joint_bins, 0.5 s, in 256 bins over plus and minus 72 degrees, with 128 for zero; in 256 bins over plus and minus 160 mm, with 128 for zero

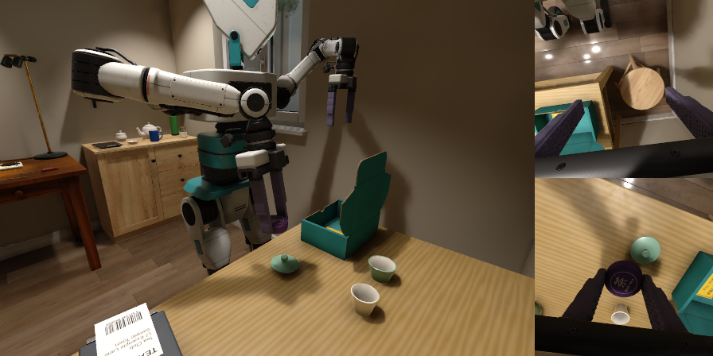R joints 105 55 -110 108 -93 71 -137, 493 -257 152, 20 3 -98, -18 98 0, 56. L joints -12 130 31 120 131 -82 43, 341 280 323, 0 0 -100, 0 100 0, 128. Torso joints 369. Base. Camera 835 -636 426, -66 68 -32, 72 70 0

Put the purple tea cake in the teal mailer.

125 97 134 120 132 128 134 92 128 128 128 128 128 128 128 255 129 128 128 128
